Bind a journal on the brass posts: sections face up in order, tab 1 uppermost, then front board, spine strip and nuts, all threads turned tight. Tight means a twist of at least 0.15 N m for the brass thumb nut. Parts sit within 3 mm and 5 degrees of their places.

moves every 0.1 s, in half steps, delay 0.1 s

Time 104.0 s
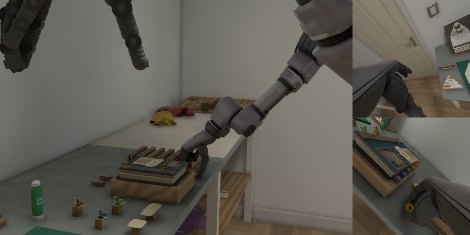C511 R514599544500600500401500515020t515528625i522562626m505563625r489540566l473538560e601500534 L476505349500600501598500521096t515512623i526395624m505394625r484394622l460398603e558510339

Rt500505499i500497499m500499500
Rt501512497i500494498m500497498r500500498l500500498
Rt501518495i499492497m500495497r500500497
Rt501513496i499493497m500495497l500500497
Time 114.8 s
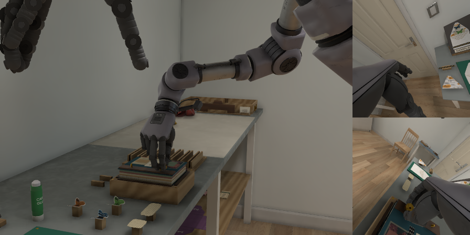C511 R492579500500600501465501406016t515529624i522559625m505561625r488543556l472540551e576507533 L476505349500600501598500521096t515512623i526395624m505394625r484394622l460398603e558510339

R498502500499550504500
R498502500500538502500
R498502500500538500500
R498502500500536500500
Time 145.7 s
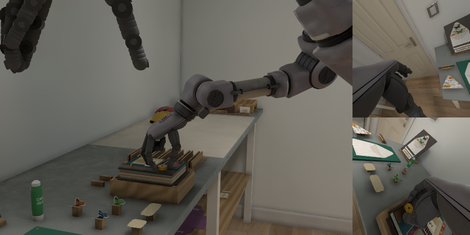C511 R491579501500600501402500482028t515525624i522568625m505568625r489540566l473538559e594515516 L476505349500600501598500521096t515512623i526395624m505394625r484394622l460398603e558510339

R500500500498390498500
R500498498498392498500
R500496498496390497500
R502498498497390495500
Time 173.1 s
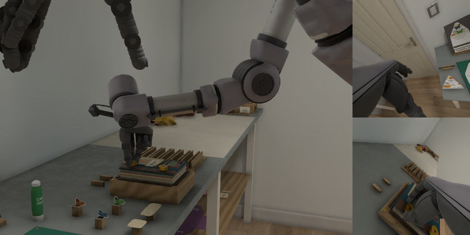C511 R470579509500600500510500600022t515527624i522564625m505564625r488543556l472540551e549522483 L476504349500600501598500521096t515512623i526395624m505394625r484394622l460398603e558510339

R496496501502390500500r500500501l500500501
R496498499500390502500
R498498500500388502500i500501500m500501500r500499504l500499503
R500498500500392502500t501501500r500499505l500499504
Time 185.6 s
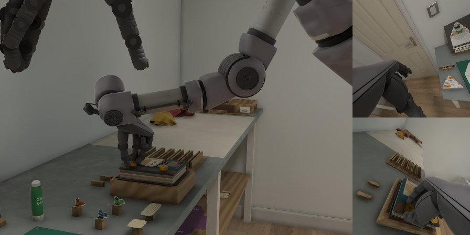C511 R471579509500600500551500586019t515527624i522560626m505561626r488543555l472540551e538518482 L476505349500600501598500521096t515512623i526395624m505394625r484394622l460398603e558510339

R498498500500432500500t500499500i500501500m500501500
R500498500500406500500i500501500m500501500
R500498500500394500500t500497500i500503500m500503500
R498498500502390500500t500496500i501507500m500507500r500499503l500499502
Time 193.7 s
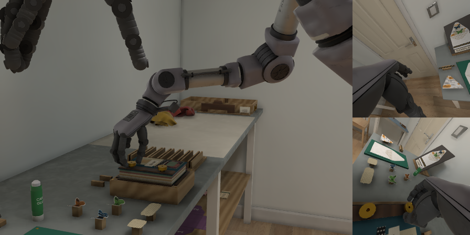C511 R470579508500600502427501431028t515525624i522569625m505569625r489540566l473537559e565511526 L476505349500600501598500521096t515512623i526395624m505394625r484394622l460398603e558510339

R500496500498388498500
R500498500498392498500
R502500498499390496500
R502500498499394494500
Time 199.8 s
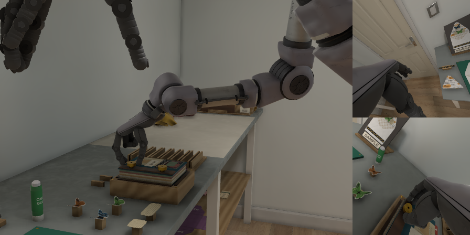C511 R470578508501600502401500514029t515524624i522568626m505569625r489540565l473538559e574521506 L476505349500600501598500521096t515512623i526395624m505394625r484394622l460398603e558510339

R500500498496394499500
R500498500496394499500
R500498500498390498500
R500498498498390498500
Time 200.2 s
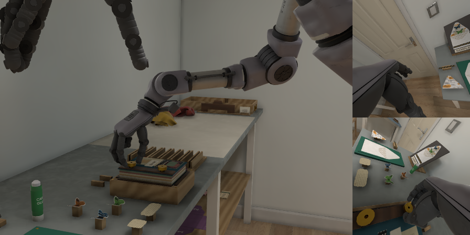C511 R470579508500600502421501439028t515525624i522568626m505569625r489540566l473538559e569513524 L476505349500600501598500521096t515512623i526395624m505394625r484394622l460398603e558510339

R500498498496392497500
R500498498496390497500
R500498498497392495500
R502500498499392496500
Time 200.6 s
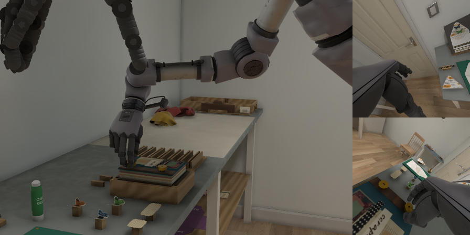C511 R470579508498600501488501401028t515525624i522568626m505569625r489540566l473538559e550509524 L476505349500600501598500521096t515512623i526395624m505394625r484394622l460398603e558510339

R502500498499394496500
R503498496499416496500
R503498496501442496500
R502498498501468496500
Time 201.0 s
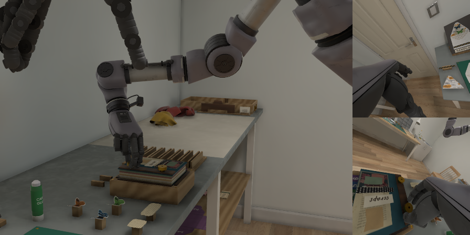C511 R471579508499600500553501415028t515525624i522568626m505569625r489540566l473538559e530508511 L476504349499600500598500521096t515512623i526395624m505394625r484394622l460398603e558510339

hold
hold
hold
R500502500t500502500i500498500m500499500
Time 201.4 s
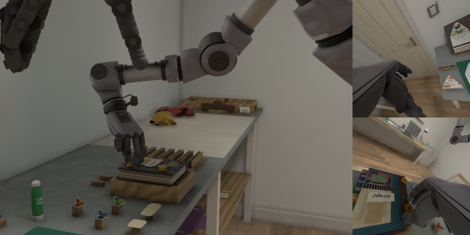C511 R471579508500600500560500420028t515525624i522568626m505569625r489540566l473538559e526506507 L476505349500600501598500521096t515512623i526395624m505394625r484394622l460398603e558510339

R500504500502502500500t500505500i499494500m500496500
R500504500t500505500
R502502500500504500500t499500500i499494500m500496501
R500500500498506500500t500499500i499494500m500496501
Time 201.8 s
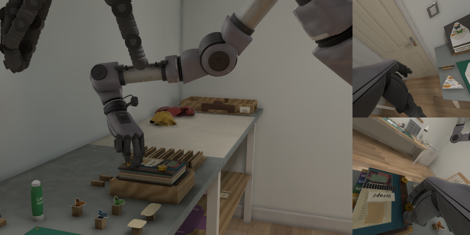C511 R471579508500600501560501420022t515528625i522563626m505565625r489540566l473538559e526507507 L476505349500600501598500521096t515512623i526395624m505394625r484394622l460398603e558510339

R502500500500510500500i500499499m500495500
R500500498500522500500m500494500
R498500500500540500500i500500499m500494499
R498502502500568500500m500494499
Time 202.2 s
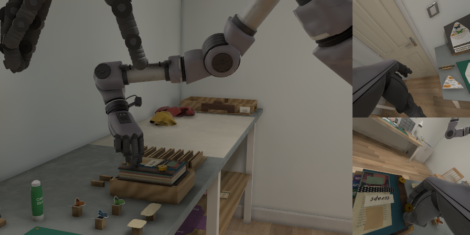C511 R471579507500600501548501413020t515526625i522562625m505560626r489540566l473538559e529507509 L476505349500600501598500521096t515512623i526395624m505394625r484394622l460398603e558510339

R500502502500592502500t500505499m500498499
R500500502500608502500t501511498i500497499m500497498r500500499l500500499
R500500502498608502500t502516496i500495498m500494497r500500497l500500497
R500500500498608502500t503516496i500494498m500492496
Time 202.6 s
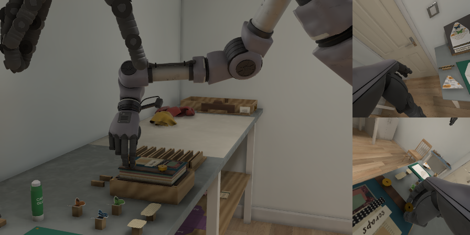C511 R470580508500600502483502402018t514528625i522562625m505559626r489540565l473538559e545510521 L476505349500600501598500521096t515512623i526395624m505394625r484394622l460398603e558510339

R500500500500608502500i499493498m500491496r500500497
R500500500500608502500t502514496r500500497l500500498
R498500500499608504500l500500498
R498500500499608504500m500492497r500500497l500500498
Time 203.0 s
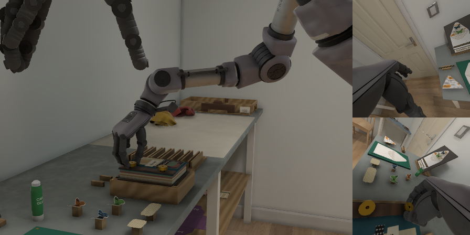C511 R470580508502600501423502436016t515529624i522561625m505558625r489540562l473538556e565512526 L476505349500600501598500521096t515512623i526395624m505394625r484394622l460398603e558510339

R498498500501608504500m500493497r500501497l500501498
R500498500502608502500
R500500500502608502500t502515496r500501498l500501498
R498500502502608500500
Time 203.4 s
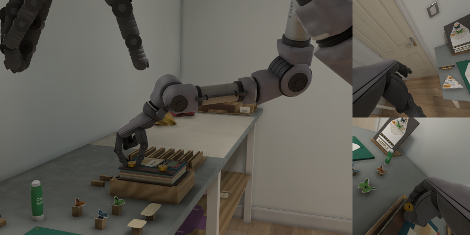C511 R470580508501600499400501509016t515529624i522561625m505558625r488541558l473539553e574520511 L476505349500600501598500521096t515512623i526395624m505394625r484394622l460398603e558510339

R498498502502610500500r500501498l500501498
R498498502504610501500
R500500500504610501500
R500498500502608500500
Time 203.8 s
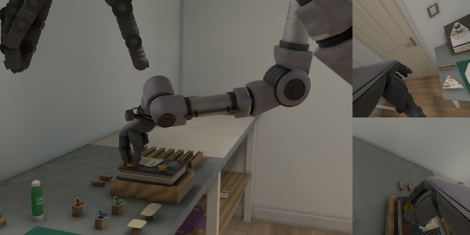C511 R470580509500600499445500584016t515528624i522561625m505558625r488542556l472540551e568524493 L476505349500600500598500521096t515512623i526395624m505394625r484394622l460398603e558510339

R500498500502608500500
R500498500502608498500
R500498500500604498500
R500498500500584498500
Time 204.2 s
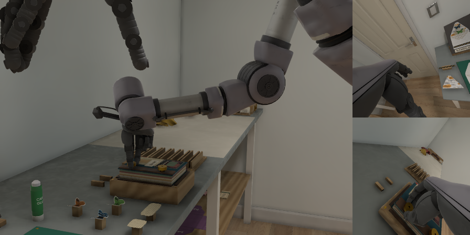C511 R471580509499600500520500598016t514528624i522561625m505558625r488542556l472540551e550522483 L476505349500600500598500521096t515512623i526395624m505394625r484394622l460398603e558510339

R500498500502558498500
R500498502502530498500
R498498502500512498500
hold
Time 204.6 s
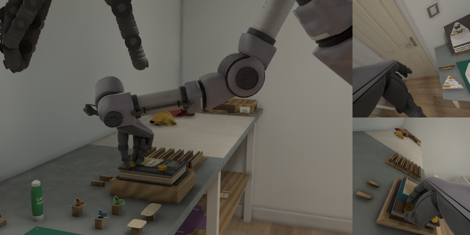C511 R471580508499600501554500584016t514528624i522561625m505558625r488542556l472540551e538518482 L476504349500600501598500521096t515512623i526395624m505394625r484394622l460398603e558510339

Rt502513497i500495499m500494498r500501500
Rt502510498i500496499m500495498
R500498502500498500500t501503499i500498499m500498499r500501500
R500498502500492500500t500499500i500500499m500500499r500499500
R498498502500480500500i500501500m500501500
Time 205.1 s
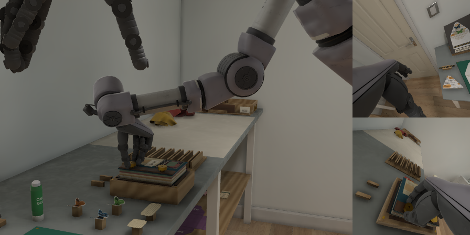C511 R471580509500600500553500585018t514527625i522561625m505558625r488543556l472540551e537518482 L476505349500600501598500521096t515512623i526395624m505394625r484394622l460398603e558510339

R498498502500462500500
R498498500500432500500t500500499i500502500m500501500
R500498500500406500500t500498500i500503500m500503500
R500498500500394500500t500496499i500505500m500508499r500499503l500499502
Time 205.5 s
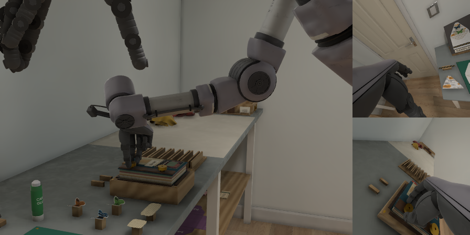C511 R470579509500600500527500596020t514526625i522563625m505560626r488542556l472540551e545521482 L476504349500600501598500521096t515512623i526395624m505394625r484394622l460398603e558510339

R498498500500392500500t501496500m500510499r500499505l500499504
R498498500500390500500t501499500i500503500m500506500r500498508l500499504
R500500500500390500500t501501500r500499506l500499505
R500500500500392502500t500503500r500499505l500499504
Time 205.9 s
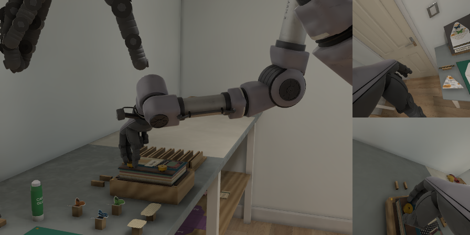C511 R470579509501600501450500587031t515522624i522567625m505569625r489541561l473539554e564525489 L476504349500600501598500521096t515512623i526395624m505394625r484394622l460398603e558510339

R498500498498390502500m500499500l500499504
R500500498498392500500
R500500498498392500500
R500500498498392500500
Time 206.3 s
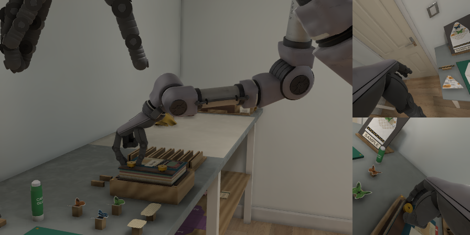C511 R470579508500600502401500515028t515525624i522568625m505568625r489540566l473538559e574521506 L476505349500600501598500521096t515512623i526395624m505394625r484394622l460398603e558510339

R500500500496392499500
R500500500496392497500
R500500500498392498500
R500498498496390497500
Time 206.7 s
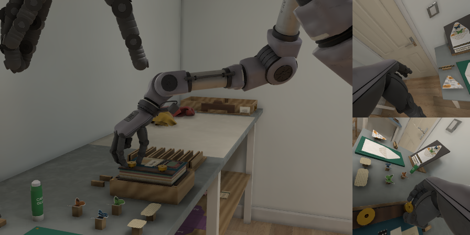C511 R470579508500600502420501439028t515525624i522568625m505568625r489540566l473538559e569513524 L476505349500600501598500521096t515512623i526395624m505394625r484394622l460398603e558510339

R500498498496392497500
R500496498496392497500
R502498498499392496500
R502500498499390496500
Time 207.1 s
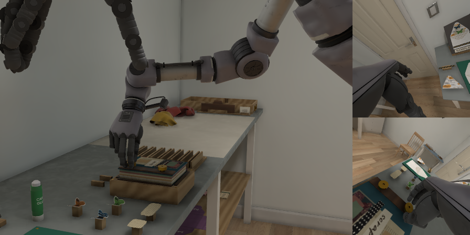C511 R470579508499600502478501402028t515525624i522568625m505568625r489540566l473538559e550510524 L476505349500600501598500521096t515512623i526395624m505394625r484394622l460398603e558510339

R502500498499394496500
R503498496499416496500
R501498496499442496500
R502500498501470496500
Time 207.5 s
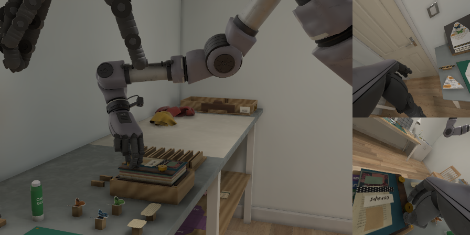C511 R470579508498600500553501415028t515525624i522568625m505568625r489540566l473538559e530508510 L476504349499600500598500521096t515512623i526395624m505394625r484394622l460398603e558510339

hold
R502500500500498498500
hold
hold
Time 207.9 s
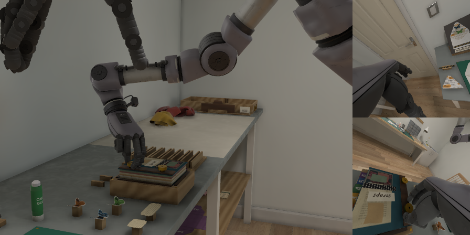C511 R471579508500600500560500420028t515525624i522568625m505568625r489540566l473538559e526506507 L476505349500600501598500521096t515512623i526395624m505394625r484394622l460398603e558510339

hold
Rt500501500m500498500
R502500500t500504500i500496500m500495500
R502500500500502500500
Rt500499500m500495500
R500500500500502500500i500496500m500495500
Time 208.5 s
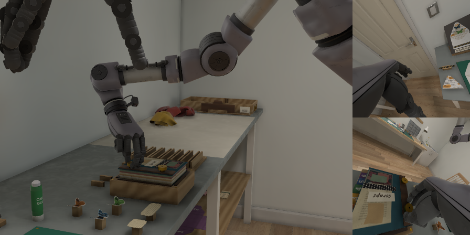C511 R471579508500600500560500420023t515526624i522565625m505565625r489540566l473538559e526507507 L476505349500600501598500521096t515512623i526395624m505394625r484394622l460398603e558510339

R500500500500504500500i500496500m500495500
R500500500500508500500m500495500
R500500500500514500500i500496500m500500499
R500500500500534500500i500496500m500500499
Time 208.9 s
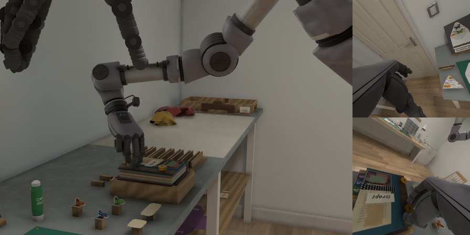C511 R471579508500600500556500417021t515525624i522561625m505560626r489540566l473538559e527507508 L476505349500600501598500521096t515512623i526395624m505394625r484394622l460398603e558510339

R500500500500554500500t501507499i500498499m500496498
R500500502500564500500t502522494i499491497m500488496r500501498l500500498
R498500500500566502500t504536486i499484493m500482492r500500497
R500500500500568502500t505538483i498481492m500480490l500500497
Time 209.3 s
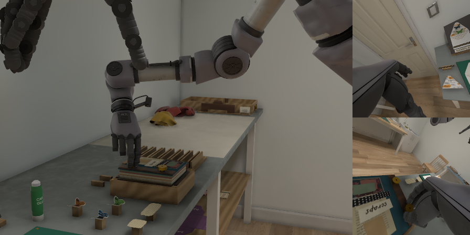C511 R471579508500600501521501402017t515528624i522560625m505559625r489540565l473538558e536509515 L476504349500600501598500521096t515512623i526395624m505394625r484394622l460398603e558510339

R500500500500568502500t505538483i498480491m500480489r500500497
R500500500500566500500r500500497l500500498
R500500500498566500500m500480489l500500498
R500500500500566502500r500500497l500500498
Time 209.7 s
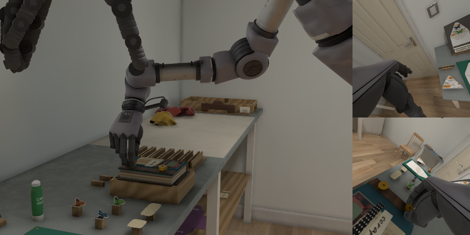C511 R471579508501600501472501404015t514529624i522559625m505558625r489540561l473538556e550510524 L476504349500600501598500521096t515512623i526395624m505394625r484394622l460398603e558510339

R500500500500566502500
R500500500500566502500r500501497l500501498
R498500502500568502500
R498500502500566502500
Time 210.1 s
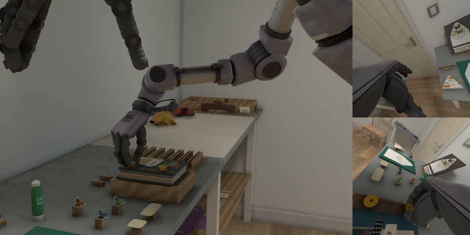C511 R470579508500600500431500428015t514529624i522559625m505558625r488541558l473538553e562511527 L476504349500600501598500521096t515512623i526395624m505394625r484394622l460398603e558510339

R498500500500566500500r500501499l500501498
R500500500502566500500
R500500502502566502500t505534485i499482492m500481490r500501499
R500500502502566502500t505538483i498480492m500480489r500501499l500501499
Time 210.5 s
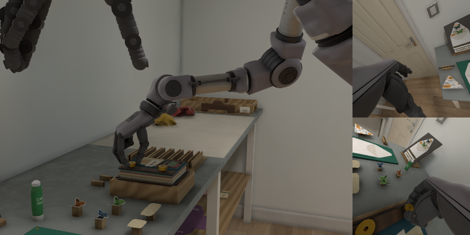C511 R470579508501600500407501463015t514529624i522559625m505558625r488542557l472539552e571515521 L476504349500600501598500521096t515512623i526395624m505394625r484394622l460398603e558510339

R500500502500566500500r500501499
R500500502500566500500
R500500502502566500500t506537483m500479489
R500500502502566500500t505531487i499483493m500483491
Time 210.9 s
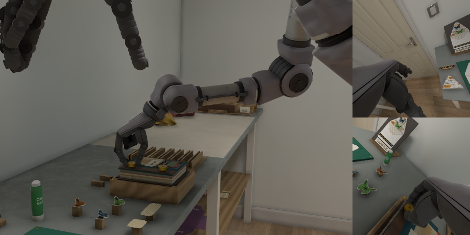C511 R470579508500600500401500517015t514529624i522560625m505558625r488543555l472540551e575520510 L476504349500600501598500521096t515512623i526395624m505394625r484394622l460398603e558510339

R500500502502566500500t505529489i499485494m500484492
R500500502500566500500t505533487i499483493m500482491
R500500502500566500500t504527490i499486494m500484492
R500500502500566498500t505531488i499484493m500483491
